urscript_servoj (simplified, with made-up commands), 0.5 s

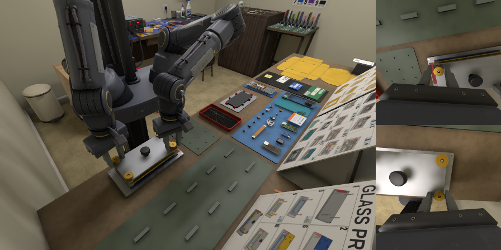R joints -30 35 -55 128 20 26 135, 337 -286 72, -1 0 -100, 16 -99 0, 32. L joints -11 71 45 88 -66 69 -111, 415 -110 72, 0 0 -100, -24 -97 0, 32. Torso joints 512. Base. Camera 755 -377 533, -54 54 -65, 70 72 1
right: servoj([-0.5294, 0.6057, -0.9615, 2.2262, 0.3520, 0.4499, 2.3560])
right: rq_move(180)
left: servoj([-0.1948, 1.2410, 0.7919, 1.5315, -1.1554, 1.2026, -1.9413])
left: rq_move(180)
set_torso([0.512])
set_base([0.000, 0.000, 0.0000])

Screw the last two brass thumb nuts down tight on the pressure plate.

right: servoj([-0.3279, 0.4870, -0.6986, 2.2291, -0.0712, 0.4240, 1.5575])
left: servoj([-0.2880, 1.1677, 0.6346, 1.5268, -1.0104, 1.1049, -0.8139])
